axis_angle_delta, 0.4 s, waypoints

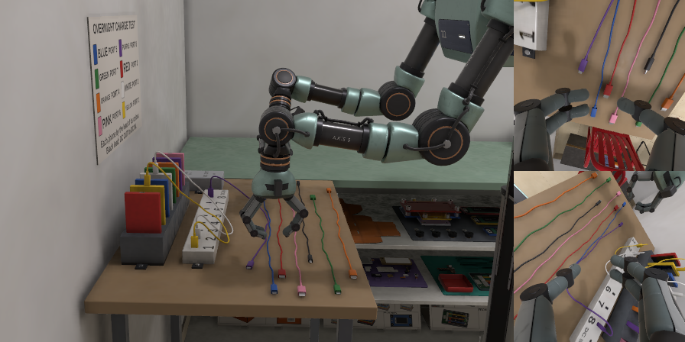R 522 -117 1026, 8 68 -73, 60 55 58, 42, tips 0 -36 146, 12 24 147, -12 23 147. L 525 213 944, 2 -2 -100, -97 -22 -2, 36, tips 0 32 132, 12 -21 131, -12 -20 131. Base. Camera 527 1320 1398, 3 -96 -27, -100 -3 1

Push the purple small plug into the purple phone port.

right position: 2.5 0.2 1.0; rotation: 0.83 0.05 0.55 1.9; gripper: 2.1; thumb: 0.0 1.4 -0.1; index: 0.0 -0.7 -0.1; middle: 0.0 -0.5 -0.1
left position: 2.1 -0.8 -1.4; rotation: 0.27 0.37 -0.89 3.0; gripper: 2.3; thumb: 0.0 -1.1 -0.2; index: 0.0 0.4 0.0; middle: 0.0 0.3 0.0
base: 0.0 0.0 0.0
